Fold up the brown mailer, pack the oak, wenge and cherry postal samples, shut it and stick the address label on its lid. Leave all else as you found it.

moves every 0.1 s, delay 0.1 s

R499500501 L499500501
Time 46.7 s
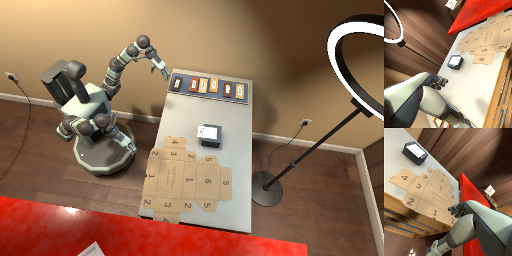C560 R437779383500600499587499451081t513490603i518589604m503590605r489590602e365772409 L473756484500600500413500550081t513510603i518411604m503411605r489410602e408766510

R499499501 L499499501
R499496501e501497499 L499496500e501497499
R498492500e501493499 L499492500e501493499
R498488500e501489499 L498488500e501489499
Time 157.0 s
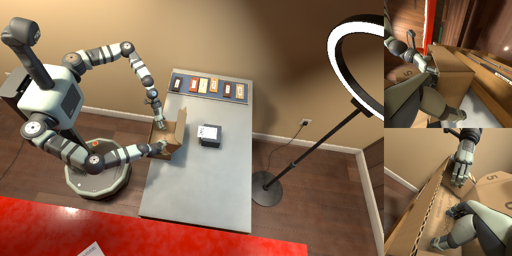C560 R477824401501600500548500588060t512506605i517576606m503581605r490582602e412752347 L480820443550587495507502600064t513495605i518420606m503417605r490413602e424748522

L501503497500500496500t500498500m500502500r500501500
L501502497500500496500t500497499i500504500m500502500r500501500
L502502498500500497500i500504500m500502500r500501500
L502502497500500497500t500497499i500505500m500503500r500501500
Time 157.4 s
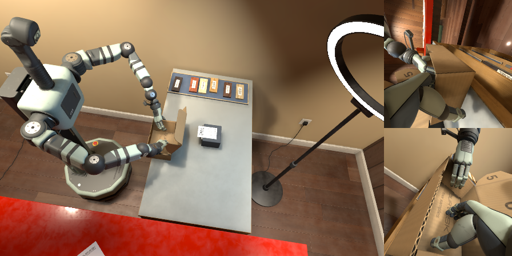C560 R477824401501600500548500588060t512506605i517576606m503581605r490582602e412752347 L480820442555584495507502600058t513492605i518423605m503419605r490414602e424749522

L502502497500500497500t500496500i500506500m500505500r500501500
L501501497t500496500i500507500m500505500r500501500
L501501497t500495500i500507500m500505500r500502500
Li499506500m500504500
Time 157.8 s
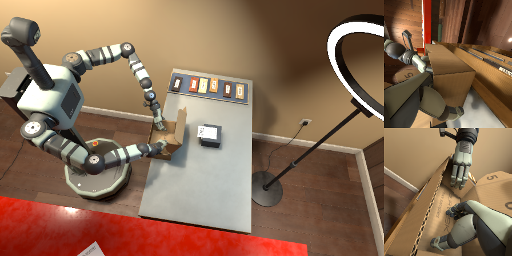C560 R477824401501600500548500588060t512506605i517576606m503581605r490582602e412752347 L480820441557582495507502600050t513489605i518427605m503424605r490415602e424749522

L501502498t500496500i499506500m500504500e500506499
L501502498t500496500i500506500m500503500r500502500e500506499
Lt500496499i500506500m500503500e501503498
Lt500496499i500506500m500503500
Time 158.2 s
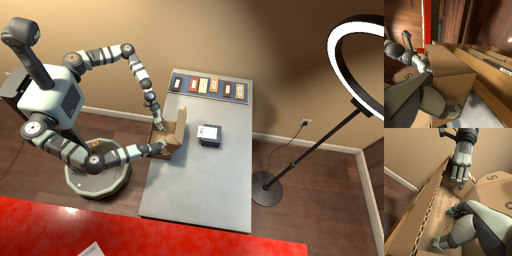C560 R477824401501600500548500588061t512506605i517576606m503581605r490582602e412752347 L480821440557582495507502600040t513483605i518432605m503429605r490417602e424751522

Lt500497499i500506499m500503499r500502500
Lt500497500i500506500m500503500
L501501501
L501501502t500497500i500506500m500502500r500502500
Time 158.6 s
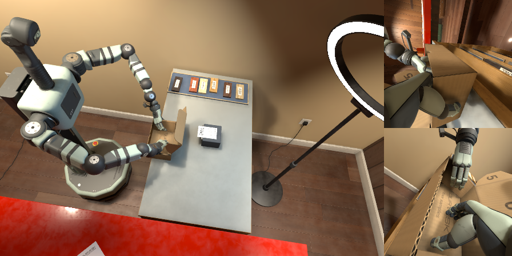C560 R477824401501600500548500588061t512506605i517576606m503581605r490582602e412752347 L480821440557582495507502600034t513480604i518434605m503432605r490419602e424751522

Lt500495499i499508499m500503500
Lt500494499i499508499m500504500r500502500
Lt500493499i499509499r500502500
Lt500492498i500509498m500504499r500503500
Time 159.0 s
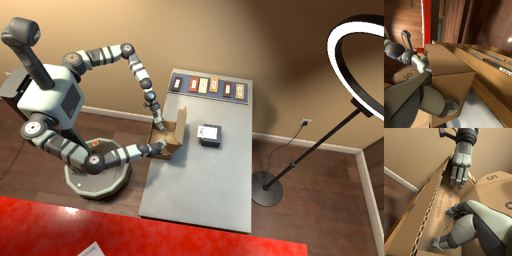C560 R477824401501600500548500588061t512506605i517576606m503581605r490582602e412752347 L480821441557582495507502600027t513477603i518438605m503436605r490421602e424751522

Lt501491497i500509498m500504499
L501500499t501490497i500509498m500504499r500503500
Lt501489497r500503500
Lt501488497i500510498m500502500r500503500
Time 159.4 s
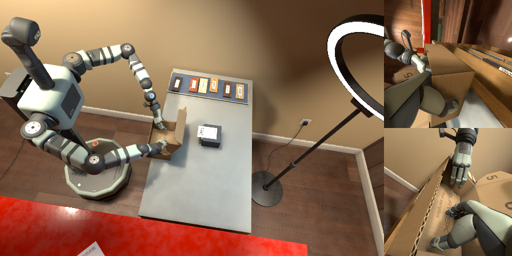C560 R477824401501600500548500588061t512505605i517576606m503581605r490582602e412752346 L480821441557582495507502600021t513474603i518440605m503441604r490424602e424751522

Lt501487496i500511498m500502500r500503500
Lt501486495i499512497m500503499r500503500
Lt501484495i499513497m500503499r500503500
Lt501483494i499514496m500504499r500503500
Lt501482493r500503500
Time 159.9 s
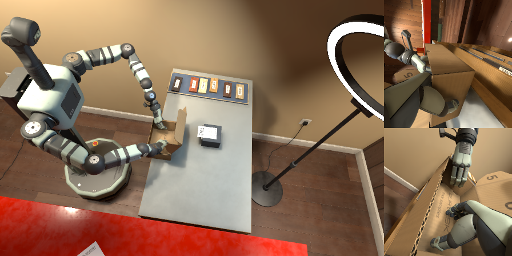C560 R477824401501600500548500588061t512505605i517576606m503581605r490582602e412752346 L480821441557582495507502600020t513474603i518441605m503442604r490429602e424751522

Lt501481493i500515496r500504500
Lt502480492m500504499
Lt502479492i499516496r500504500
Lt502477491i499517495m500505499r500504500
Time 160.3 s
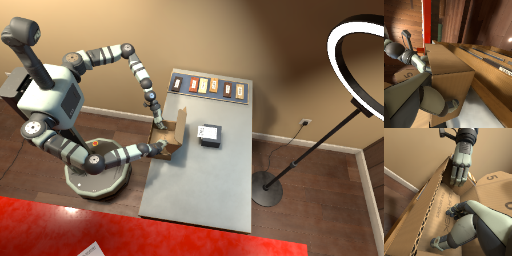C560 R477824401501600500548500588061t512505605i517576606m503581605r490582602e412752346 L480821441557582495507502600019t513474603i518441605m503443604r490433602e424751522

Lt502476490r500504500
Lt502475489i499518494m500506498r500504500
Lt502474488i499519494r500504499
Lt503473488r500504499
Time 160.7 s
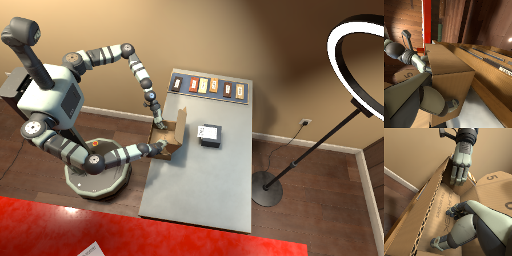C560 R477824401501600500548500588061t512505605i517576606m503581605r490582602e412752346 L480821441557582495507502600018t513473603i518442605m503443604r490439602e424751522

Lt503472487i499520494m501507498r500503500
hold
Lt503470486i499520493r500503500
Lt503470485i500520493r500504499
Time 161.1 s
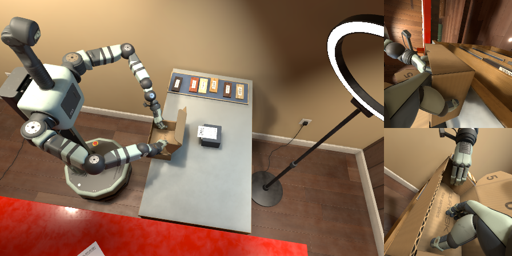C560 R477824401501600500548500588061t512505605i517576606m503581605r490582602e412752346 L480821441557582495507502600016t513473603i517443606m504444604r490442602e424751522

Lt503469484m500506498
Lt503470483i499519492m500506497r500503500
hold
Lt504468482i498519492m500508497r500502500
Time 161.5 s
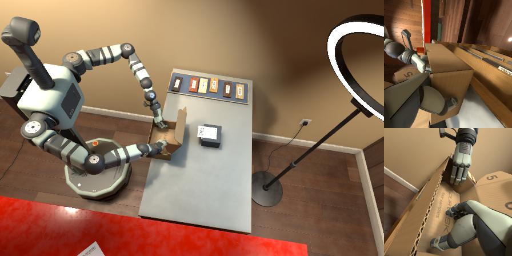C560 R477824401501600500548500588061t512505605i517575606m503581605r490582602e412752346 L481821442557582495506501600007t513468602i518450604m504448603r490446601e424751523

Li499515494m500506499r500503500
R495517495
Lr500503499
R495517496 Lm500504498r500503499
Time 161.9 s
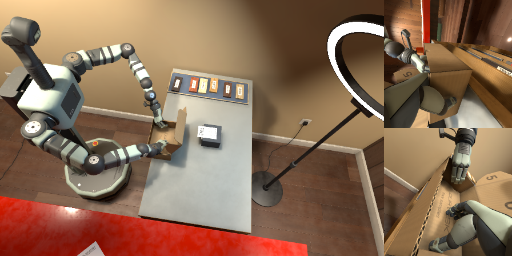C560 R477824400501600500548499588066t512500605i517576606m503582605r490582602e412753346 L481821442557582495506501600004t512467602i515452604m503450603r490448601e424751523

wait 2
L500503494t504473486i502513495m500503499r500502500
L500508494t503479490i502509497m500501500r500501500
L500512494t503483493i502506498m500499500
L500516494t503485495i501504499m500499501
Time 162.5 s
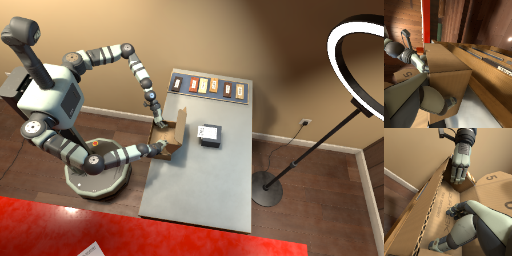C560 R477824400502600500548499588067t512500605i517577606m503582605r490582602e412753346 L481822442558581495506502600004t511468602i517452604m503450603r490449601e424751522

L500519495t503487495i500505498
R496518496 L500520496t504488496m500499501
L500520496t504488496i500502499
R496519496 Lt504488497m500499500
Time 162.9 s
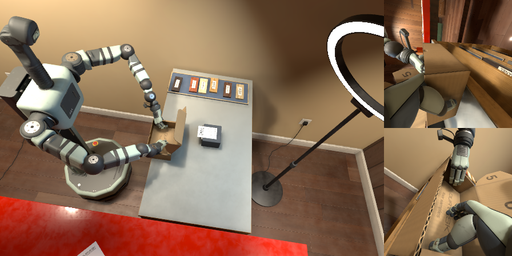C560 R477824400502600500548499588067t512500605i516577606m503582605r490582602e412753346 L481823441558581494506503600007t510471603i517454603m503449604r490450601e424752522

Lt505488497r500499501
hold
Lt505488496i500500501m500499500
Lr500501500
